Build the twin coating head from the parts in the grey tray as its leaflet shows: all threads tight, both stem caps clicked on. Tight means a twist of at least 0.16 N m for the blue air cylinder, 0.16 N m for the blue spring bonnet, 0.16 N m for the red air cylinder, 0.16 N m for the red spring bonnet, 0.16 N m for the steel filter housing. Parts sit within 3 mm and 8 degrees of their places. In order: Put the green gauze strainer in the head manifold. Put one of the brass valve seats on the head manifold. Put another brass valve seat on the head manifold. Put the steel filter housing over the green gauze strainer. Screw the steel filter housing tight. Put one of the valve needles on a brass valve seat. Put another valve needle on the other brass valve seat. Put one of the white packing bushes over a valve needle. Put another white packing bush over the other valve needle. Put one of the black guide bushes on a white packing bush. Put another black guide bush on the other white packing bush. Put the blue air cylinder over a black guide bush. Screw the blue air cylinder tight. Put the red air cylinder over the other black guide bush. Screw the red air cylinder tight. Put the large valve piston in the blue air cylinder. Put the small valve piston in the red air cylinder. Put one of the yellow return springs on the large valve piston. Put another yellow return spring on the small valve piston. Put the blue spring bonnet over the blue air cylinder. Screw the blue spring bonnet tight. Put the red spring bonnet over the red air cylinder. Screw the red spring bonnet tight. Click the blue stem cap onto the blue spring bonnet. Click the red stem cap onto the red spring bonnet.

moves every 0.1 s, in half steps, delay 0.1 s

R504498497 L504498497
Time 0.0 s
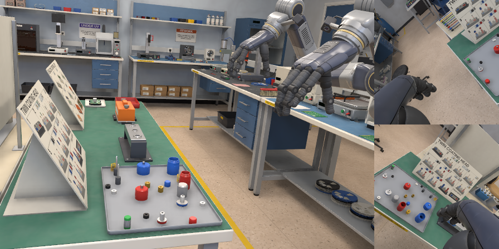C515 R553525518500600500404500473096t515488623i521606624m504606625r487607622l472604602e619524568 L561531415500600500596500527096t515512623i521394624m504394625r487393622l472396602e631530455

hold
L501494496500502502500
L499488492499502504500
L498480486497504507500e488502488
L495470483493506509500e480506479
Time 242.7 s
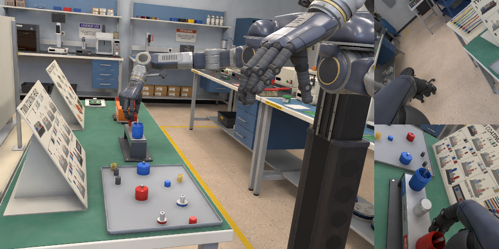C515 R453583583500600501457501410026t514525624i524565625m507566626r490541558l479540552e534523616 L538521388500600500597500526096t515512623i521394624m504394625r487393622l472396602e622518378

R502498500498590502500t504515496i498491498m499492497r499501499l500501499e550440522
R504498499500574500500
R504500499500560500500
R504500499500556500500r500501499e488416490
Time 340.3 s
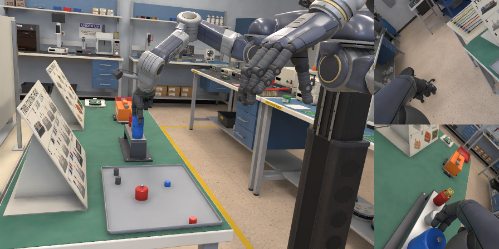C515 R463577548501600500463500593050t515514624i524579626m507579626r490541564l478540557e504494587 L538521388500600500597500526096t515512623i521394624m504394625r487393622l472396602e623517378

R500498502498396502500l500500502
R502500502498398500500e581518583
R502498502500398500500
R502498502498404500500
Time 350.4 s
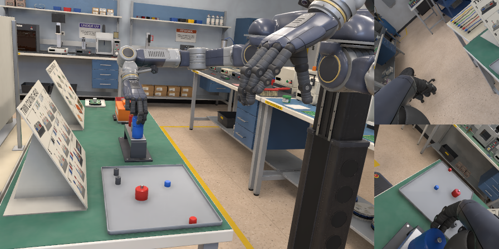C515 R463577548500600500543500410039t515519625i523573626m506572626r490540566l479539559e516523603 L538521388500600500597500526096t515512623i521394624m504394625r487393622l472396602e623517378

Rt500506499i500497499m500497498
Rt501516497i499494499m500494497r500500497l500501498
Rt502525494i499491498m500490496l501500497
R502498502500516500500i499490497m500489496r500500497l501500497e510494510
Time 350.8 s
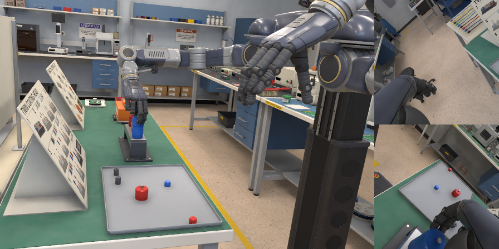C515 R463577548500600500543500410036t515521624i524572626m506571625r490540564l479539558e516523603 L538521388500600500597500526096t515512623i521394624m504394625r487393622l472396602e623517378

R502498502500536500500t502524494i499487497m500487496r500500497l501500498
R502498502500562502500r500500497l500500498
R502498502500586502500r500500497l500500498e569500549
R502498502500600500500i498488497r500500497l500500498
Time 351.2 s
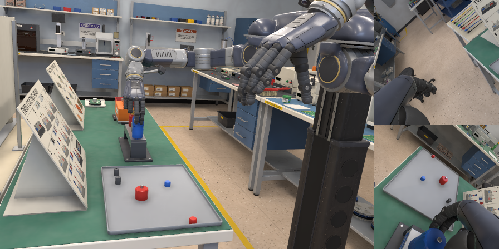C515 R463577548500600501510501400035t515521624i524571625m507571625r490540561l479539555e522524608 L538521388500600500597500526096t515512623i521394624m504394625r487393622l472396602e623517378

R502498502500602500500e568474541
R502498502498592502500t504524493r500501498l500501498e550450530
R502498502498576502500
R502498502500568500500e509422505
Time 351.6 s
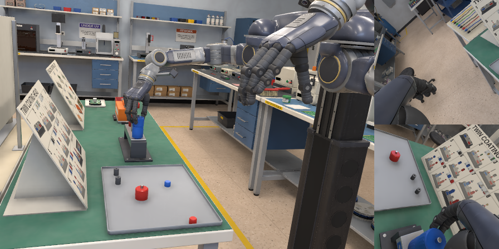C515 R463577548500600500443500418035t515522624i524571625m507571626r490541558l479540552e536518617 L538521388500600500597500526096t515512623i521394624m504394625r487393622l472396602e623517378

R502500500502564500500r499501499l500501499e493408495
R504500499500560500500
R504500499500558500500
R504500499500562500500r500501499l500501499
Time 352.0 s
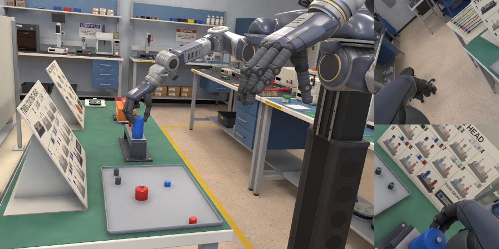C515 R463577548500600500412500452035t515522624i524571625m507571626r490542557l478541551e536502617 L538521388500600500597500526096t515512623i521394624m504394625r487393622l472396602e623517378

R504500499502570500500e467514485
R502498500500578500500
R502498500500588500500e437528466
R502498500502596500500
